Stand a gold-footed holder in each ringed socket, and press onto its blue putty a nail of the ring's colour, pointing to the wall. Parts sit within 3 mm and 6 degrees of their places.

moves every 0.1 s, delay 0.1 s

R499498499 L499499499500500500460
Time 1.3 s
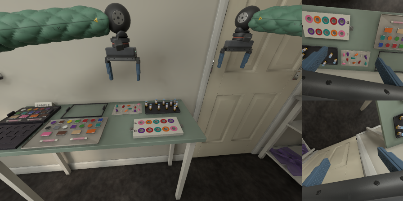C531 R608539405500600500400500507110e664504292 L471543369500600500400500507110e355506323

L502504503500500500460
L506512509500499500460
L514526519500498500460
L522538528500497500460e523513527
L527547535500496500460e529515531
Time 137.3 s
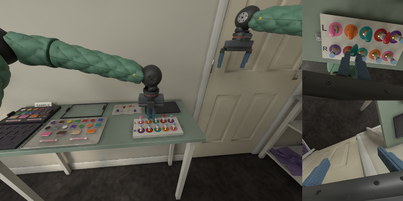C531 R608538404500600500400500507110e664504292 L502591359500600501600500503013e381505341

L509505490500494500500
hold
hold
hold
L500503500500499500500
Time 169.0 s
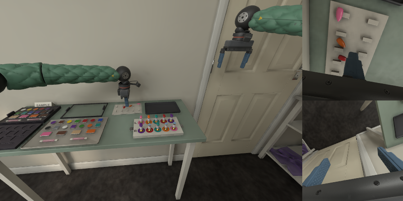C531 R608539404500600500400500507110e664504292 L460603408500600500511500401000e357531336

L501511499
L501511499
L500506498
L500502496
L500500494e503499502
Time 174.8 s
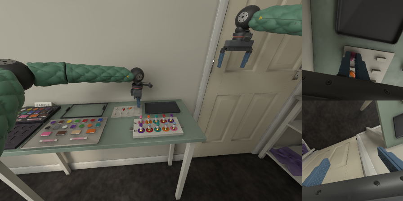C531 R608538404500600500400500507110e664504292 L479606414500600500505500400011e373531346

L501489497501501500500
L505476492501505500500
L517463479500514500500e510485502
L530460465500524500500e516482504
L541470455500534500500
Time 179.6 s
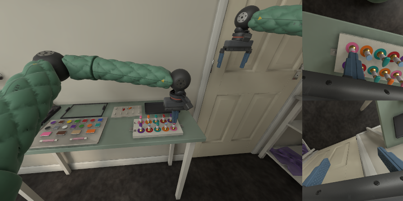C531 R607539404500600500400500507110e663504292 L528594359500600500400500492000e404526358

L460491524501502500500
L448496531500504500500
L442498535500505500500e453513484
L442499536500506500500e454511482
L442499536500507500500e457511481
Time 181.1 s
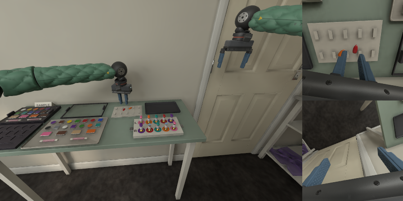C531 R608538404500600500400500507110e664504292 L456597405501600500401501516026e352538333

L500512499
hold
hold
hold
hold
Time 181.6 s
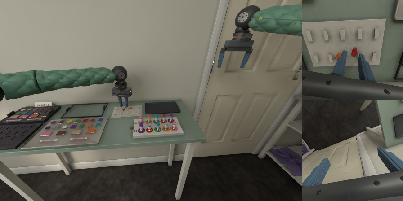C531 R608538404500600500400500507110e664504292 L456602405500600500401500516026e352541333

hold
hold
hold
L500498500
hold
hold
hold
L500499499500500500474
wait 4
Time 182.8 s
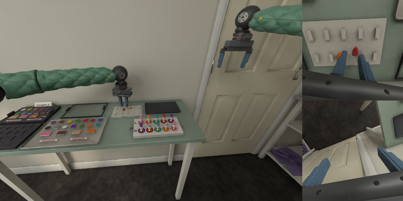C531 R608538404500600500400500507110e664504292 L456602406500600500401500516026e352541333

hold
hold
hold
L499501499
L499505499
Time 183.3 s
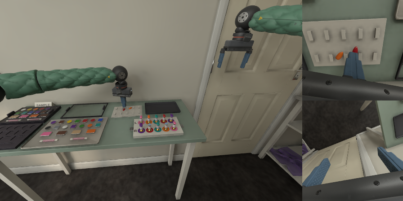C531 R608538404500600500400500507110e664504292 L456602406500600500401500516000e352541333

L499508499
L499510499
L499509499
L500507499
L500503498
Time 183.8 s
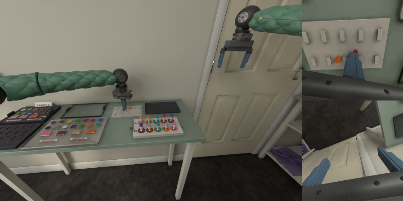C531 R608538404500600500400500507110e664504292 L456606406500600500401500516000e352543334

L499500496e504499503
L498500494
L498500492
L499500492
L499500493
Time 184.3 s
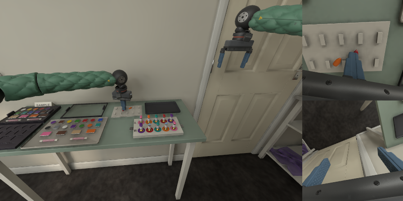C531 R608538404500600500400500507110e664504292 L456607404500600500401500516000e351542333

L499498495
L499495497
L499490499500500500521
L498486499500499500500
L497486498
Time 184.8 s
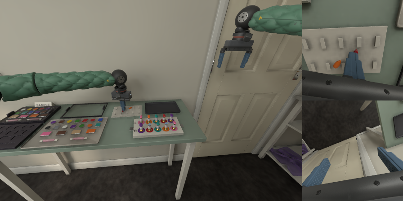C531 R608538404500600500400500507110e664504292 L455605402500600500401500516003e350541332

L496490498500499500500
L496494499500499500500
hold
hold
hold
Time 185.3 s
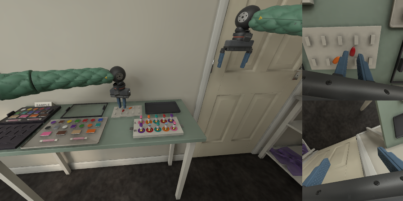C531 R608538404500600500400500507110e664504292 L454602402500600500401500515021e349541331

L500505499
L500511499
L500514499
L499512499500499500500
L499507499
L499503499
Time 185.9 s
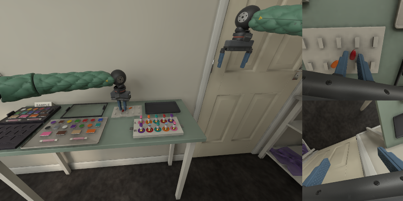C531 R608538404500600500400500507110e664504292 L454607402500600500401500514021e349543331

hold
L500500499500500500495
L500499499
hold
L499499499500500500495
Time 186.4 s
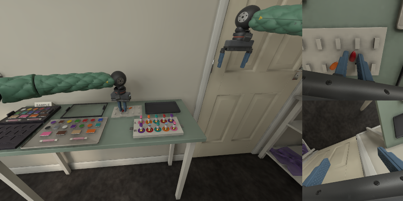C531 R608538404500600500400500507110e664504292 L454608402500600500401500514016e349544332

hold
L499499499500500500496
hold
L500499499500500500496
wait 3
L500489499
L500477498500497500500e504491502
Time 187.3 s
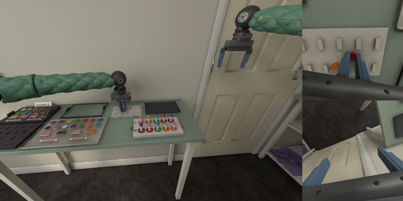C531 R608538404500600500400500507110e664504292 L454608402500600500401500514012e349544332

L503462495500485500500e504484501
L508457490500473500500e506482502
L514465485500461500500e508484504
L518483480500455500500e510488506
L522493477500451500500e511490507
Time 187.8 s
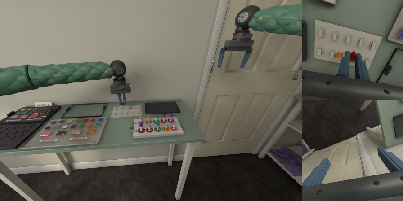C531 R608538404500600500400500507110e664504292 L458592398500600500404500471012e351534331

L524497475500450500500e512491508
L525498473500450500500e513492509
L525498472500450500500e513491509
L524499473500451499500e514491509
L524499473500450499500e515490509
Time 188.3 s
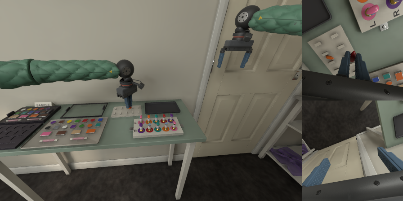C531 R608538404500600500400500507110e664504292 L470591386500600500454500411012e355529333

L525499473500450500500e517489510
L525499473500450500500e518488510
L525499473500450500500e519487510
L525498473500449500500e520486510
L524499473500450500500e521486510
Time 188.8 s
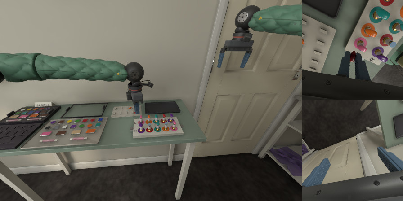C531 R608538404500600500400500507110e664504292 L483591372500600500540500408012e362522337

L524498473500450500500e521484509
L523498475500450499500e522484508
L520499478500450499500e522484507
L516502482500454500500e519486506
L511505487500464500500
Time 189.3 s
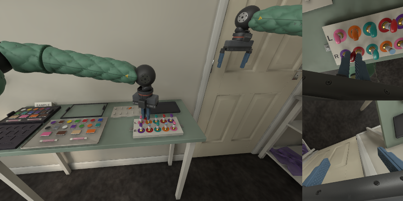C531 R608539404500600500400500507110e664504292 L496591359500600500598500482012e374510340

L505507492500478500500
L501504496500489500500
hold
hold
hold
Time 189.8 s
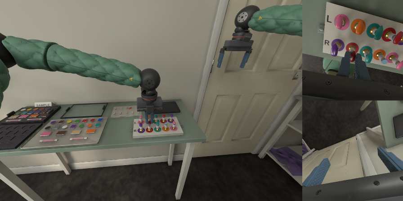C531 R608538404500600500400500507110e664504292 L498594356500600500599500510012e377509341

hold
hold
hold
L498499499
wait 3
L499502500
L499505500
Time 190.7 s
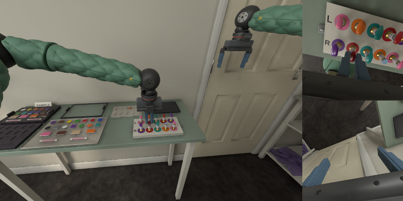C531 R608538404500600500400500507110e664504292 L498594356500600500599500510012e376509341

L499506499
L499503499500500499510
L499500499500500499509
hold
hold
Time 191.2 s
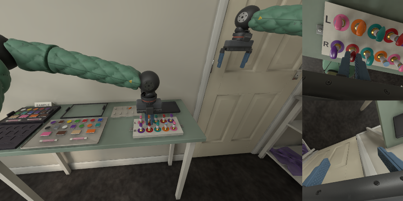C531 R608538404500600500400500507110e664504292 L498596356500600500599500510021e376510341

hold
L500494498
L500490497
L500491497
hold
hold
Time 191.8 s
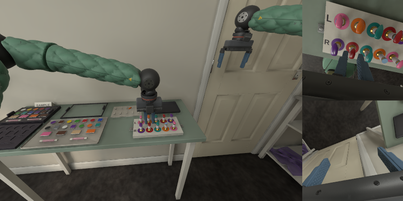C531 R608538404500600500400500507110e664504292 L498593356500600500599500510021e376509341

hold
L499499499500500500478
hold
hold
hold
hold
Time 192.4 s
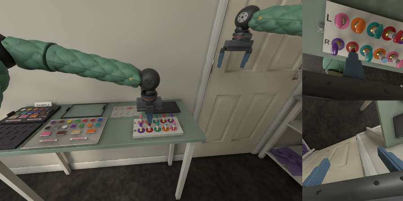C531 R608538404500600500400500507110e664504292 L498593356500600500599500510000e376509341

hold
L499500499
L499503499
L499505499
L499505499
L499504499
hold
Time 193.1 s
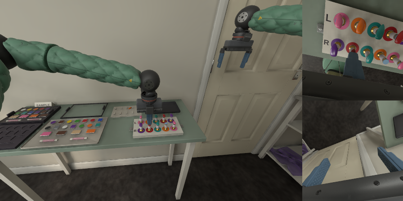C531 R608538404500600500400500507110e664504292 L498595356500600500599500510000e376510341

hold
L497496502500500500526
L495489506
L487488519e493501496
L479491532e487505495
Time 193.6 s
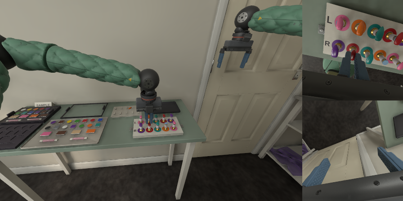C531 R608539405500600500400500507110e664504292 L497592358500600500600500510026e374509339

L471496543e483512495
L468498549e485515497
L466499553e487515498
L467499553e491515500
L466499554e494514501
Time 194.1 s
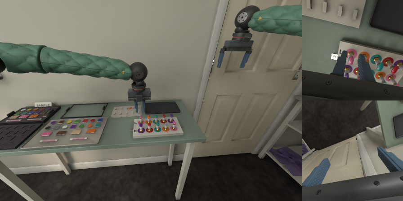C531 R608539404500600500400500507110e664504292 L482592382500600500599500510026e365515336

L467498552e498512503
L468499550501499500500
L472502543
L480512530
L489521516
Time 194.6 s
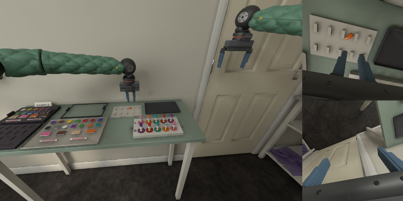C531 R608538404500600500400500507110e664504292 L468592406500600500599500511026e363519336

L496524506
L498518501
L500510499
L500502499500500500500
hold
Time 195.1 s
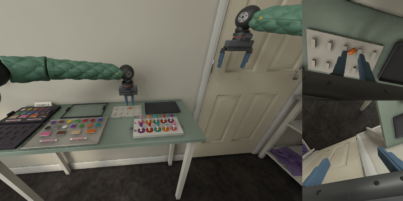C531 R608538404500600500400500507110e664504292 L465602410500600500599500511026e363524338

L499498499
L499499499500500500474
hold
hold
hold
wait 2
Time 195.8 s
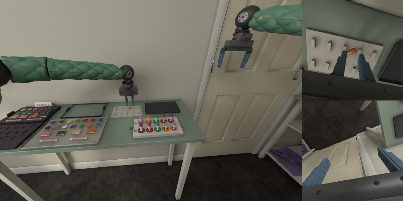C531 R608538404500600500400500507110e664504292 L465602410500600500599500511016e363524338

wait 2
L499499499
L499502499e505501504
L499507499
L499509499
L499511499
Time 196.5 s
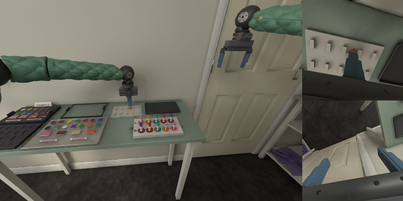C531 R608538404500600500400500507110e664504292 L465603410500600500599500511000e363524338

L499508499
L499505498
L499501496
L500500494
L500500491
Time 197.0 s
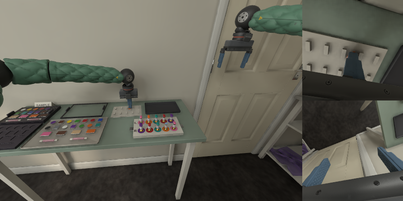C531 R608538404500600500400500507110e664504292 L465607410500600500599500511000e363526338

L500500488
L500500487
L500500487
L500500489
L500500491
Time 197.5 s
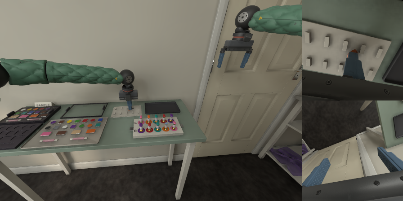C531 R608538404500600500400500507110e664504292 L465607404500600500599500511000e361526337

L500497495
L499493497500504500519
L499488499500521500500e503500502
L499486499500539500500e502502502
L499487498500549500500e501506503
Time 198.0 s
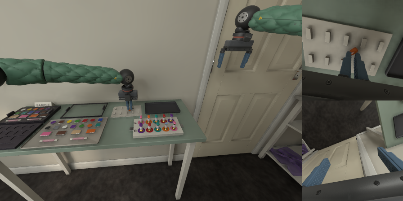C531 R608538404500600500400500507110e664504292 L465604403500600500600500491019e360525336

L499492498500547500500e501508504
L499496498500532500500
L499498499
L499499499500502500500
hold
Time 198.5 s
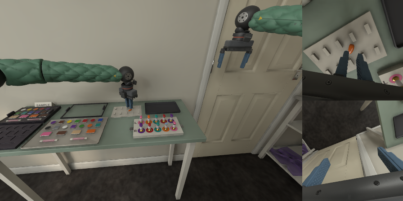C531 R608539404500600500400500507110e664504292 L465602402500600500581500441019e359526336

L499499499
L495500498500499499500
L492503497
L493507498500499500500
L497510499
L500511499
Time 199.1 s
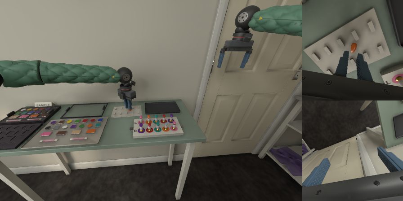C531 R608538404500600500400500507110e664504292 L463604402500600500581500442019e358528335

L500510499
L499506499
L499502499
hold
hold
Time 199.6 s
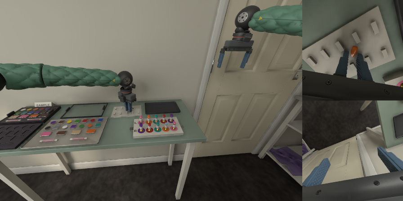C531 R608539404500600500400500507110e664504292 L463608402500600500581500442019e358530335

L499499500500500500495
hold
hold
L499499499500500500496
hold
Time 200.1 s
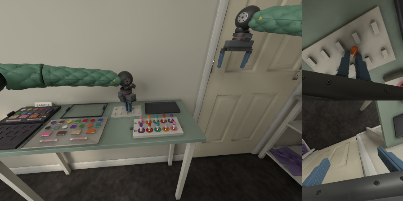C531 R608538404500600500400500507110e664504292 L463608402500600500581500442013e358530336

L500499499500500500496
hold
hold
L499499499
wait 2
L500488498501501500500
L502475497500504499500e504491500
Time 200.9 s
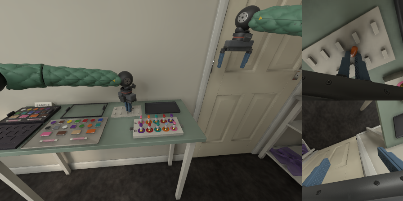C531 R608539404500600500400500507110e664504292 L464607402500600500581500441012e358529335

L511460491500517499500
L521457483500531500500
L533466474500544500500
L541483468500551500500e523497516
L546495465500555500500e527501520
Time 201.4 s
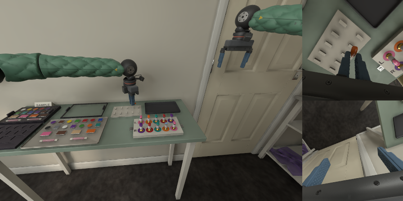C531 R608538404500600500400500507110e664504292 L474591394500600500544500410012e360523336

L546498465500555500500e529503521
L546500464499555500500e530506522
L544499465500554499500e532507521
L544499465500554499500e533508521
L544499466500554500500e536508522
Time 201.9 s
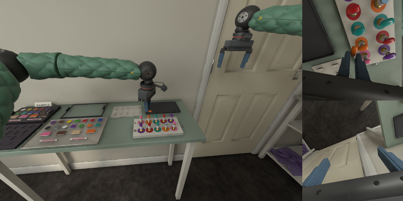C531 R608538404500600500400500507110e664504292 L500591375500600500442500419012e377523347

L544499466500555500500e539509522
L539500469499551500500e535509519
L530504475499542500500
L519507484500529500500
L508505492500515499500
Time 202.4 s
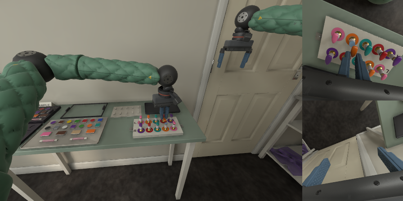C531 R608538404500600500400500507110e663504292 L517592362499600500402499482012e391525354

L501501497
hold
hold
L500503499500499500500
L500506499
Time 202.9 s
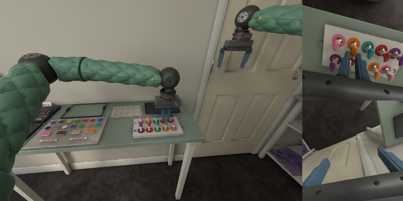C531 R608538404500600500400500507110e663504292 L519594360500600500401500490012e393528355

L499506500500499500500
L499502500500499500510
L499500499500500500508
hold
hold
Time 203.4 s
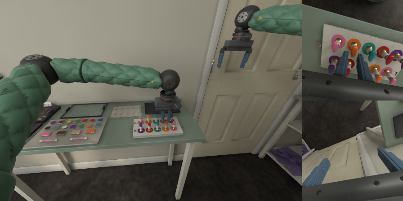C531 R608538404500600500400500507110e663504292 L519596360500600500401500489020e393529356

L499498499
L499495499
L499492498
L500492493
L500494489
L500497491
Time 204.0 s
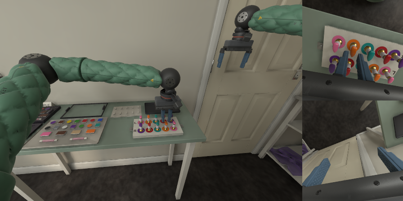C531 R608538404500600500400500507110e663504292 L519594359500600500401500489020e393528355

hold
L499499498
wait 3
L499498499500500500480
hold
hold
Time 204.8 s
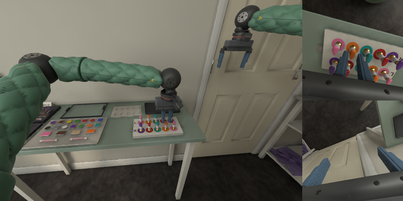C531 R607538404500600500400500507110e663504292 L519593357500600500401500489006e393527355

hold
L499501499
L499503499
L499505499
L499505499
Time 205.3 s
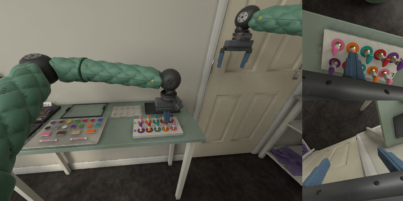C531 R608538404500600500400500507110e663504292 L519595357500600500401500489000e393528356

L499504499
Le502504502
hold
hold
hold
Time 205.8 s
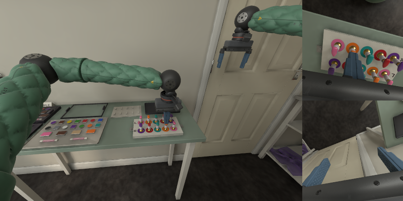C530 R608539405500600500400500507110e663504293 L519595358500600500401500489000e394528356

L498493498
L496481495
L491461487e493482492
L487446480501500500540e488475488
L489439483501500500540e491474488
L494445491500500500540e497478491
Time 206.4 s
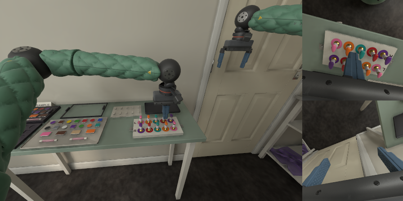C531 R607538404500600500400500507110e663504292 L516581353500600500401500489000e390520352

L498459498499500500540e501483494
L500474500499500500540
L499488500500500500540
L499495499500500500537
hold
